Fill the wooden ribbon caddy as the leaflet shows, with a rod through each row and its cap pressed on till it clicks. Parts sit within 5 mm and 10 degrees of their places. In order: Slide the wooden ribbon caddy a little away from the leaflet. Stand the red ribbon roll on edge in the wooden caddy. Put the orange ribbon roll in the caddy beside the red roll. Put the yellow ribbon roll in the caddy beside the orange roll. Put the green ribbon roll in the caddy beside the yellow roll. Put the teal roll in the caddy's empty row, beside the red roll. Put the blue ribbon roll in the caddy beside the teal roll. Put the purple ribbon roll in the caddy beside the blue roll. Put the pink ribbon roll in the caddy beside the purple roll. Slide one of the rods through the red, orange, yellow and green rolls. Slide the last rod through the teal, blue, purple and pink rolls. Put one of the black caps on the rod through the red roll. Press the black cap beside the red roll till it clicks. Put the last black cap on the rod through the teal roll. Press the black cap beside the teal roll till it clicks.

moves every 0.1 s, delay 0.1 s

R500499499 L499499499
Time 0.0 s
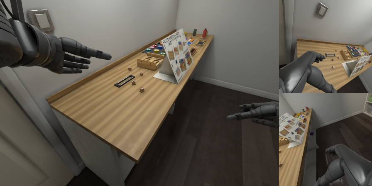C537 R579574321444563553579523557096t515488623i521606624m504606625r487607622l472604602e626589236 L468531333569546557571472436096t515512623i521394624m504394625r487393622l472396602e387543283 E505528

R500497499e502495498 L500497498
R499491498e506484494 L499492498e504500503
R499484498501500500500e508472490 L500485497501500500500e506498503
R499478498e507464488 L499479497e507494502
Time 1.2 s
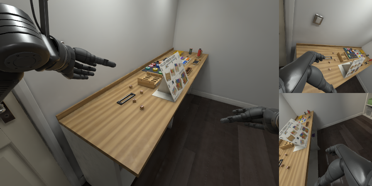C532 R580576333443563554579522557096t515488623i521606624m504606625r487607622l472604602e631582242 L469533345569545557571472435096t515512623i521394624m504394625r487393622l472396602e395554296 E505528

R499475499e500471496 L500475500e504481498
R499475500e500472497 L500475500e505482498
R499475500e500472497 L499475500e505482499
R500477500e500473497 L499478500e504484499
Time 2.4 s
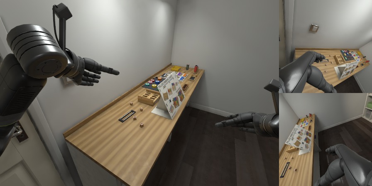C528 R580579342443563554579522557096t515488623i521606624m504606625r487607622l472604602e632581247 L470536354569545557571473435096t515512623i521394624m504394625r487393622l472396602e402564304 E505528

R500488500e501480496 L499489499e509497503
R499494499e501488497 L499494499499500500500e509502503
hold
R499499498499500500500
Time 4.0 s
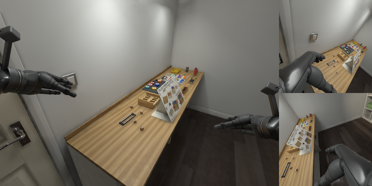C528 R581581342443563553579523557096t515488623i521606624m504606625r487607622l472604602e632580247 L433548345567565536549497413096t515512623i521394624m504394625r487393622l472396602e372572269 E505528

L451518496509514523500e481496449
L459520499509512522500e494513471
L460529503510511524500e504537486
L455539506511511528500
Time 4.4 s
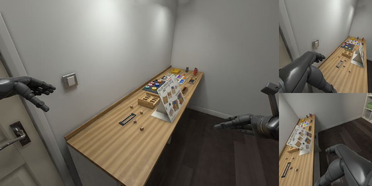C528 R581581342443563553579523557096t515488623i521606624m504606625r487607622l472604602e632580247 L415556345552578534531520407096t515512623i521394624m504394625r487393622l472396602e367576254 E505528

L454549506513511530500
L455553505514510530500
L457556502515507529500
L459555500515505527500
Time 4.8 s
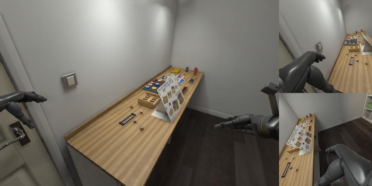C528 R581580342443563553579523557096t515488623i521606624m504606625r487607622l472604602e632580247 L398575347526586544508543410096t515512623i521394624m504394625r487393622l472396602e374597247 E505528

L463547498514502523500
L470534498511500518500
L481519499507499512500
L492508500
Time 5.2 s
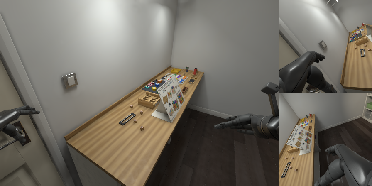C528 R581580342444563553579523557096t515488623i521606624m504606625r487607622l472604602e632580247 L385590347506582556494557418096t515512623i521394624m504394625r487393622l472396602e381610238 E505528

hold
hold
L501499500
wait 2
L501498500
hold
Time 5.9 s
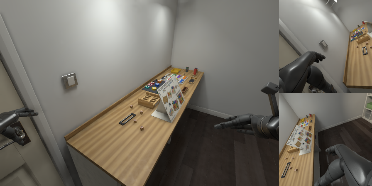C528 R580580342444563553579523557096t515488623i521606624m504606625r487607622l472604602e632580247 L384590347505582557493557418096t515512623i521394624m504394625r487393622l472396602e382610238 E505528

hold
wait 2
R499500500500500501500
R495500499500499503500
R491501498499497506500
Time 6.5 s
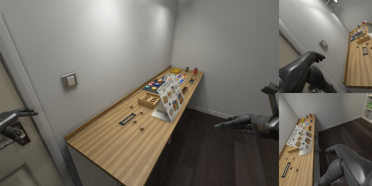C528 R580580342443563553579523557096t515488623i521606624m504606625r487607622l472604602e632580247 L384590347505582557493557418096t515512623i521394624m504394625r487393622l472396602e382610238 E505528

R486501497499496509500
R482501497498495513500
R477500495498494516500
R473498494497493520500
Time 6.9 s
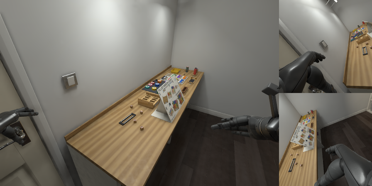C528 R574581341433556549572534560096t515488623i521606624m504606625r487607622l472604602e632582247 L384590347505582557493557418096t515512623i521394624m504394625r487393622l472396602e381610238 E505528

R470496492497492523500
R469492490496492526500
R468488489495492529500
R469483487494492532500 L501499500
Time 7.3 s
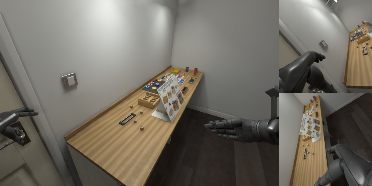C528 R562578337415534539552556564096t515488623i521606624m504606625r487607622l472604602e631585246 L384590347505582557493557418096t515512623i521394624m504394625r487393622l472396602e382610238 E505528

R471478486494492536500
R475472485493493539500e495516491
R481467486492494542500e495516490
R489461487490495544500e495516490
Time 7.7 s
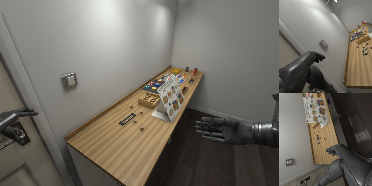C528 R551568331405494530515577562096t515488623i521606624m504606625r487607622l472604602e629591243 L384590347505582557493557418096t515512623i521394624m504394625r487393622l472396602e382610238 E505528

R499458489489496547500e494518489
R510455492488498548500e493518487
R521456495487499550500e493518485
R532458498485499551500e492519484
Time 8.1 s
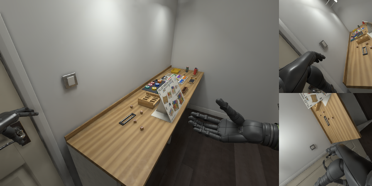C528 R552550328422445531464579549096t515488623i521606624m504606625r487607622l472604602e627598239 L384590347505582557493557418096t515512623i521394624m504394625r487393622l472396602e382610238 E505528

R544464501484500553500e491519482
R555471504482501553500e491519481
R563481506481502553500e491518479
R570491508480503554500e490517478
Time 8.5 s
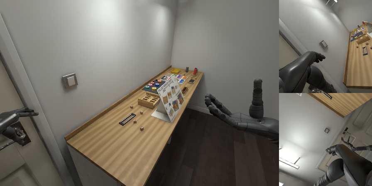C528 R574536329479416550416542534096t515488623i521606624m504606625r487607622l472604602e624604232 L384590347505582557493557418096t515512623i521394624m504394625r487393622l472396602e382610238 E505528

R574503509479503554500e490515476
R575516508479503553500e489514476
R574528506478503552500
R570538503478504550500
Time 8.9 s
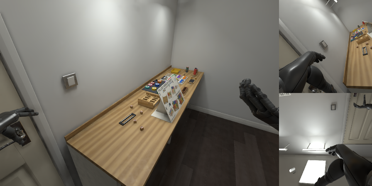C528 R600539333528433569406494533096t515488623i521606624m504606625r487607622l472604602e621608222 L384590347505582557493557418096t515512623i521394624m504394625r487393622l472396602e382610238 E505528

R566546499478503549500
R558553495479503548500e488509473
R550556491479502546500e489507474
R540558487480502544500e488506475
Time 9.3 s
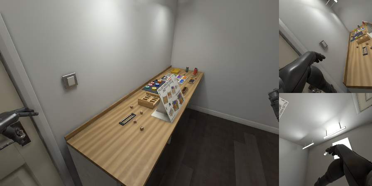C528 R627562332559491580429446546096t515488623i521606624m504606625r487607622l472604602e617611212 L384590347505582557493557418096t515512623i521394624m504394625r487393622l472396602e382610238 E505528

R530557483481501541500e489504475
R523555480482501540500e490502475
R516551479483501537500e491501477
R509546478484500534500e491500479
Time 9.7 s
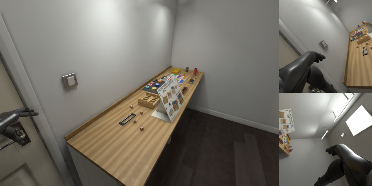C528 R636582326554534577458432560096t515488623i521606624m504606625r487607622l472604602e614612203 L384590347505582557493557418096t515512623i521394624m504394625r487393622l472396602e382610238 E505528

R504541477486500532500e491499480
R500535477487499529500e492498481
R497530478489499526500e494497482
R495524479490499523500e495496484
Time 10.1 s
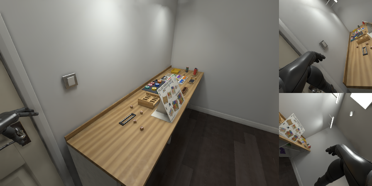C528 R637598316533566568486432572096t515488623i521606624m504606625r487607622l472604602e611611195 L384590347505582557493557418096t515512623i521394624m504394625r487393622l472396602e382610238 E505528

R494520481491499520500e495496486
R494515483492499517500e496496488
R494512486494499514500
R495509489495499511500
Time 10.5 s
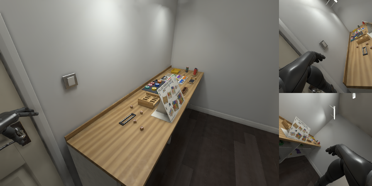C528 R634606309514579560501439579096t515488623i521606624m504606625r487607622l472604602e609610191 L384590347505582557493557418096t515512623i521394624m504394625r487393622l472396602e382610238 E505528

R496506492497499508500
R498504495498499506500
hold
R500500500499500501500
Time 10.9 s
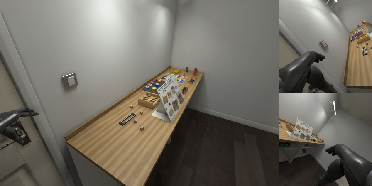C528 R632608305505582558506442581096t515488623i521606624m504606625r487607622l472604602e608609189 L384590347505582557493557418096t515512623i521394624m504394625r487393622l472396602e382610238 E505528

hold
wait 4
R500500502
hold
hold
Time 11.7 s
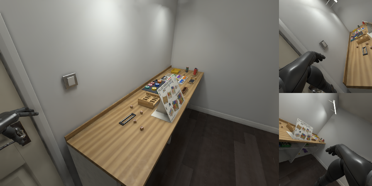C528 R632608305504582557507443582096t515488623i521606624m504606625r487607622l472604602e609609189 L384590347505582557493557418096t515512623i521394624m504394625r487393622l472396602e382610238 E505528

R501500502
hold
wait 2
Ri499500500m500491500r500498500
Ri497500500m500470494r500475500l501490505
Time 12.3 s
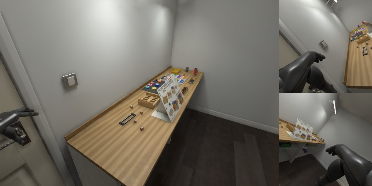C528 R632608306504582557507443582096t515488623i521606624m504606625r487607622l472604602e609609189 L384590347505582557493557418096t515512623i521394624m504394625r487393622l472396602e382610238 E505528

Ri495500500m501447474r501445484l504460505
Ri495500500m502449453r502441459l507438483
Rm502470457r502462446l506448457
Rr501487462l503476456
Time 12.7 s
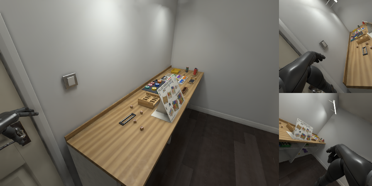C528 R632608306504582557507443582072t515488623i515605624m506545582r489541583l478541587e609609189 L384590347505582557493557418096t515512623i521394624m504394625r487393622l472396602e382610238 E505528

Rr501499484l500498474
Rm500500498l500501491
Rr500500499l500501497
Rr500500499l501500498 Li499500500m500507500r500502500
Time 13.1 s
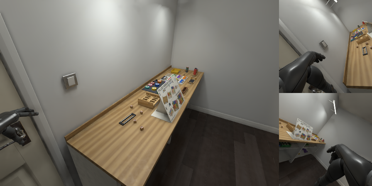C528 R632608306504582557507443582072t515488623i515605624m506543574r490540567l478539561e609609189 L384590347505582557493557418096t515512623i521394624m504394625r487393622l472396602e382610238 E505528

Li497500500m500533494r500520501l501508504
Li495500500m501555473r501552487l503537506
Li495500500m502551457r502562457l507561486
Lm502528461r502542447l506553460
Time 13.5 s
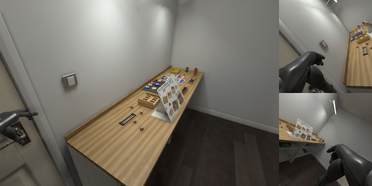C528 R632608306504582557507443582072t515488623i515605624m506544574r490540566l479539560e609609189 L384590347505582557493557418075t515512623i516395624m505448600r488446607l474435607e382610238 E505528

Lr502514461l505527456
Lm500503492r501501487l501504474
Lm500500494r500500498l500500491
Lr500500498
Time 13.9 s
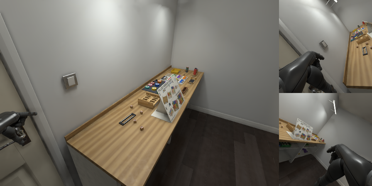C528 R632608306504582557507443582072t515488623i515605624m506544574r490540566l479539560e609609189 L384590347505582557493557418071t515512623i515395624m506457577r490460569l479461564e382610238 E505528

Ll500500498
Lr500500498l500500498
Lr500500498
Ll500500498
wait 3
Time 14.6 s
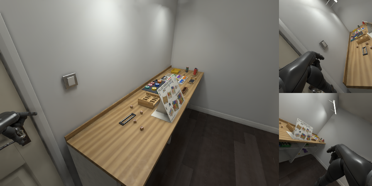C528 R632608306504582557507443582072t515488623i515605624m506544574r490540566l479539560e609609189 L384590347505582557493557418072t515512623i515395624m506456574r490460566l478461560e382610238 E505528

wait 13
B500499501
B501495504
B502489508
B504482513
B505477517
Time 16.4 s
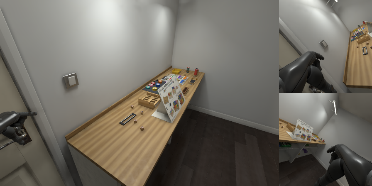C528 R633608306505582557506443582072t515488623i515605624m506544574r490540566l479539560e610609189 L385590347505582557494557418072t515512623i515395624m506456574r490460566l478461560e383610238 E505528

B506471521
B507466525
B508461529
B510456533
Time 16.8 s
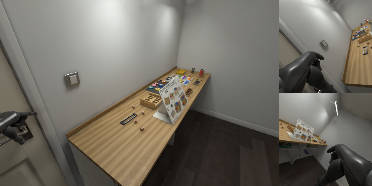C528 R632608306505582557506443582072t515488623i515605624m506544574r490540566l479539560e612609191 L385590347505582557493557418072t515512623i515395624m506456574r490460566l478461560e384610237 E505528

B511452536
B512448539
B513444541
R501500501 B514441544
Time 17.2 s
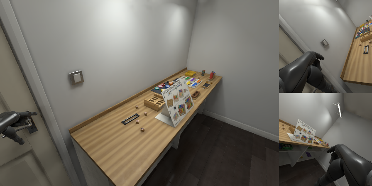C528 R632608306505582557507443582072t515488623i515605624m506544574r490540566l479539560e609609190 L385590347505582557493557418072t515512623i515395624m506456574r490460566l478461560e382610239 E505528

B515437547
B515435549
B516432550
B516431552
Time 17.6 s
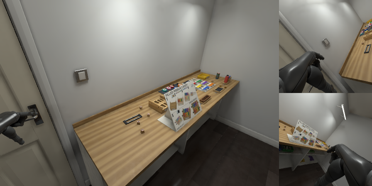C528 R632608306505582557507443582072t515488623i515605624m506544574r490540566l479539560e613609192 L384590347505582557493557418072t515512623i515395624m506456574r490460566l478461560e385610237 E505528

B517429554
B517429553
L500500502 B518428553
B518428553
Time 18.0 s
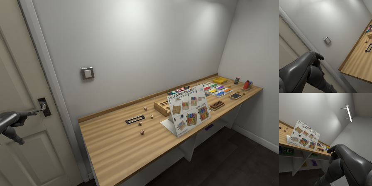C528 R632608306504582557507443582072t515488623i515605624m506544574r490540566l479539560e609609190 L384590347505582557493557418072t515512623i515395624m506456574r490460566l478461560e381610239 E505528

B518428554
B517429554
B516431552
B516433550
